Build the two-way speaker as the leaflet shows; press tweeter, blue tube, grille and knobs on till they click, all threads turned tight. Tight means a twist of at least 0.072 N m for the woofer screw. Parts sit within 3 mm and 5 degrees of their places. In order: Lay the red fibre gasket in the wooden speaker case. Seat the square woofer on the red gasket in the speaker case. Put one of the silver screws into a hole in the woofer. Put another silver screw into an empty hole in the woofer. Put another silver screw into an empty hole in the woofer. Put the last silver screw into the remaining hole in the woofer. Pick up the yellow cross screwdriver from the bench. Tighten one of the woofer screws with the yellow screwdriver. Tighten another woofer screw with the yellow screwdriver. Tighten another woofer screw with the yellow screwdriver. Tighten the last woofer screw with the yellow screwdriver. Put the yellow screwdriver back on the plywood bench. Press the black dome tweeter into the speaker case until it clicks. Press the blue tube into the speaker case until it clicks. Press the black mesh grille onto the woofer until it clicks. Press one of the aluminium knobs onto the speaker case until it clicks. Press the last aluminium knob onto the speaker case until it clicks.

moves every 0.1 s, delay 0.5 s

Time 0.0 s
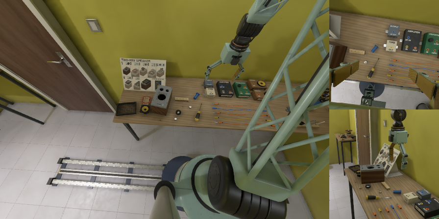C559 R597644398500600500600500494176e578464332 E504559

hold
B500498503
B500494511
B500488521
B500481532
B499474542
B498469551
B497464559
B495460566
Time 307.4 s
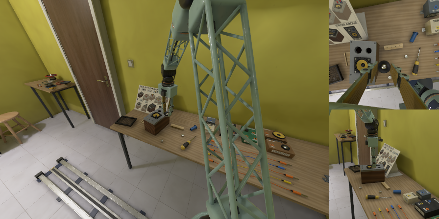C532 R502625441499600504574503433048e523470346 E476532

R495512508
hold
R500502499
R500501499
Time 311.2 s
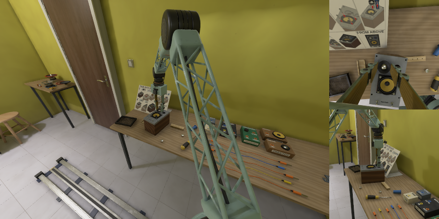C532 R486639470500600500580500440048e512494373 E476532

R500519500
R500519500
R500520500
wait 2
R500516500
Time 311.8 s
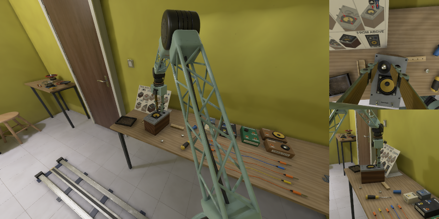C532 R486640471500600500580500440048e511494374 E476532

R500511500
R500506500
R500502500
R500501500
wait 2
R500501500500500500510
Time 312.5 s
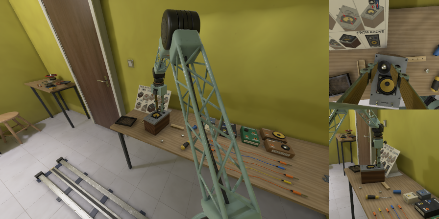C532 R486639471500600500580500440048e511494373 E476532

R500501500499500500509
hold
R500501500500500500500
R500497500
R500489500
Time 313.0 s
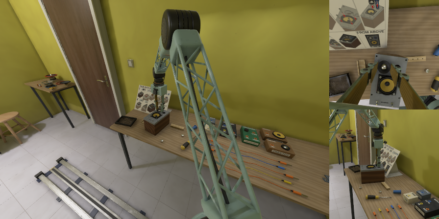C532 R486639470500600500580500440048e512494373 E476532

R500487500
hold
hold
R500500500500500500476
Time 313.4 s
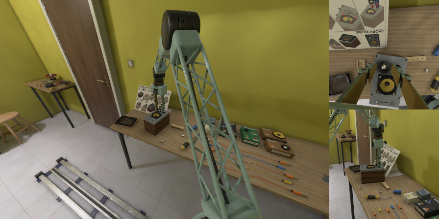C532 R486640470500600499580500440058e512494373 E476532

hold
hold
hold
hold
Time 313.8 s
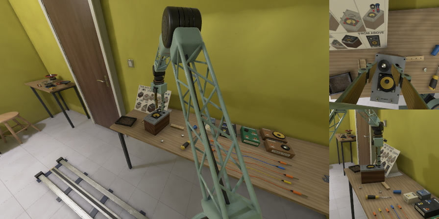C532 R486636470500600500580500440058e512492371 E476532

hold
R500501500
R500504500
R500507500
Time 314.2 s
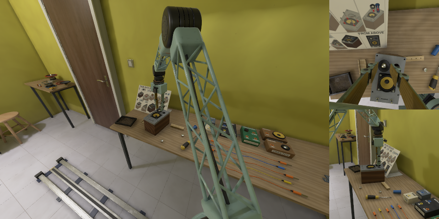C532 R486636470500600500580500440041e512492371 E476532

R500509500
R500511500
R500515500
R500518500
R500519500
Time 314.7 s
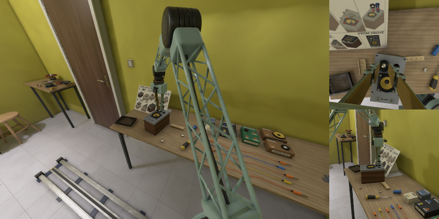C532 R486636470500600500580500440034e512493372 E476532

R500519500499500500500
hold
hold
R500510500
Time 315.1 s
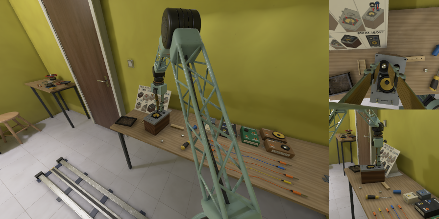C532 R486637471500600500580500440034e512493373 E476532

R500501500
R500494500
R502487499500498500512
R514485496500488500500
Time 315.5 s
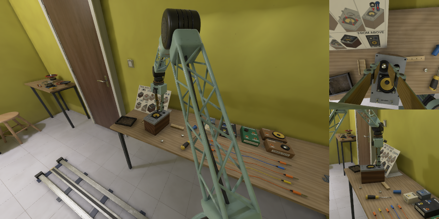C532 R486637471500600500580500440034e511493373 E476532

R528486492499477500500
R535488490499471500500
R536490490499470499500
R536494490498470498500
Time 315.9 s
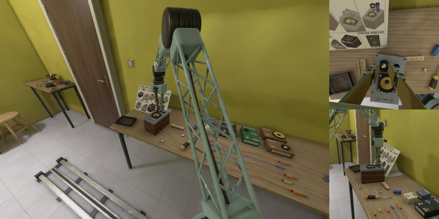C532 R486635470500600499580500440034e512493372 E476532

R537497490497469498500
R537501490497469498500
R537503490497469499500
R536507491497469499500
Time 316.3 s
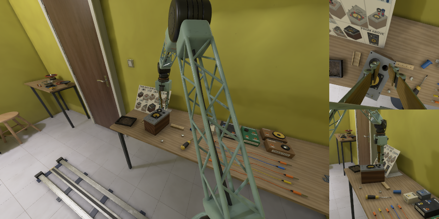C532 R498630467500600499596500472034e518487368 E476532

R536510492497469499500
R535513492496469499500
R534515493496469499500
R533517493496469499500
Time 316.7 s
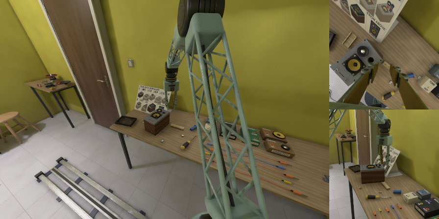C532 R514629462502600497598498519046e525484365 E476532

R533518493496469499500
R532520494495469500500
R532521494495469501500
R532521494495469501500
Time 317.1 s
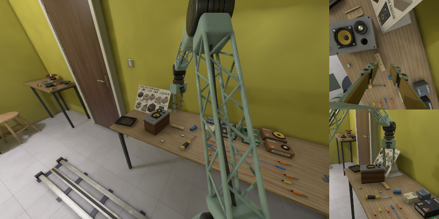C532 R530634459504600494578501563045e533483365 E476532

R532521494495469501500
R531522494495469502500
R532524494495469502500
R532523494495470502500
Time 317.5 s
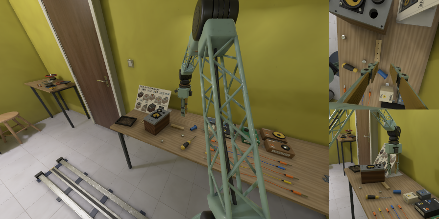C532 R545642456507599490539507592045e539486369 E476532

R529521495495471503500
R524518496496476503500
R518513497497483501500
R509506498499491500500
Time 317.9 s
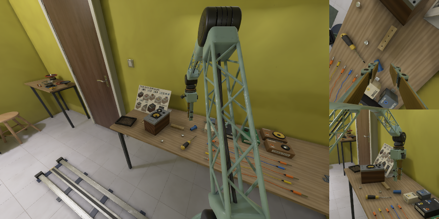C532 R559652453508599486492515599045e546491374 E476532

hold
hold
hold
hold
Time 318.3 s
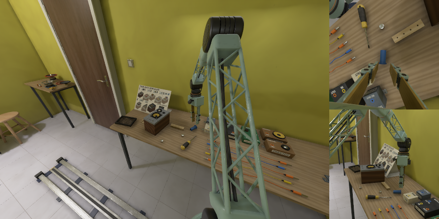C532 R571661451509598482453520586046e553497379 E476532

hold
R501511498
R502522496
R502526496
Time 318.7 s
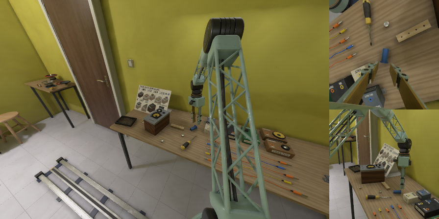C532 R572661451510598483449520584046e554498380 E476532

R502521496
R502513497
R501504499
hold
R500499500500499500486
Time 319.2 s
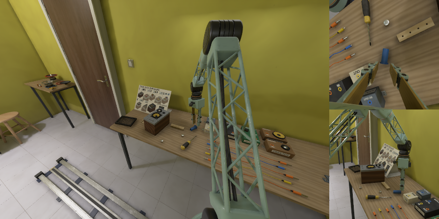C532 R573666450511598482449521584046e555500381 E476532

R500500500
hold
hold
hold
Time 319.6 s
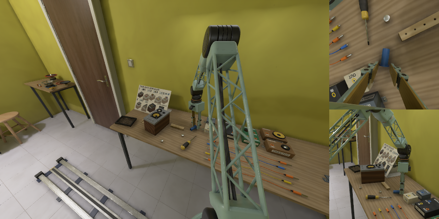C532 R573672449511598482449521584046e555503384 E476532

hold
hold
hold
hold
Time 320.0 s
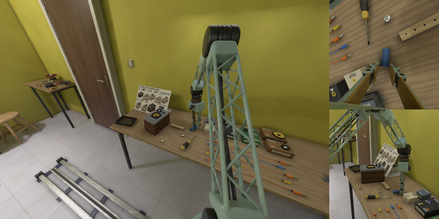C532 R573672449511598483448521583036e555503384 E476532

hold
R500489500
R497478500500500498500
R482468502499497491500
R467466504497494483500
R458463505496494477500
R458465505498494475500
R458465505500495475500
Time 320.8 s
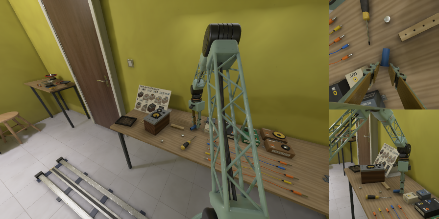C532 R573669449511598483449520583036e555502383 E476533

R458464505503497474500
R457465505506498473500
R455464505508498472500
R454465506510498472500
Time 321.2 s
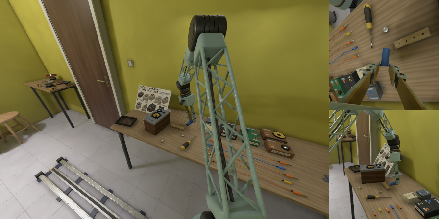C532 R559654450535592482449535579036e538496379 E476532

R453468506514499471500
R452472507517499471500
R450477508520497473500
R449486509522496476500
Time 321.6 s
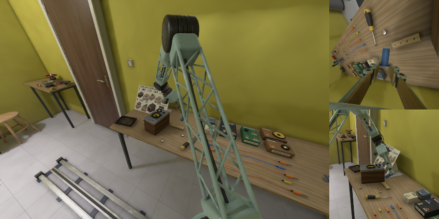C532 R541638452567574490461546580036e512497376 E476532

R448495510525496479500
R450504512525495483500
R454512511523494489500
R467514508517494494500
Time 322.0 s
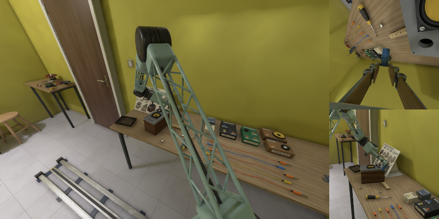C532 R520624455590544505477538589036e487505374 E476532

R485511504
R498507501
hold
hold
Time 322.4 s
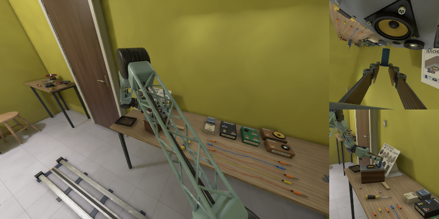C532 R499622460597515520478510597036e465522375 E476532

hold
hold
hold
R500501500501500500500
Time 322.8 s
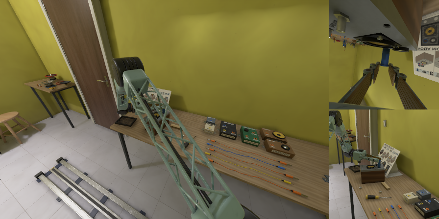C532 R493626461596509525474501597036e457531376 E476532

R500502501502500501500
R501504501
R501505500
R500505500
R500505500
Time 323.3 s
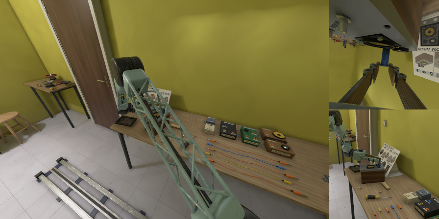C532 R493627461596509525474500597036e457531376 E476532

R500504500
R500502500
hold
hold
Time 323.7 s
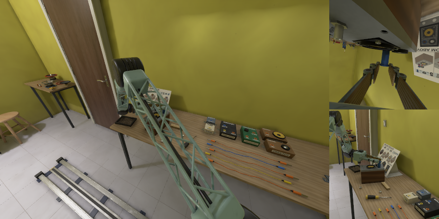C532 R493628461596509525475499597036e457531376 E476532

R500507500
R500514500
R500517500
R500516500
R500510500
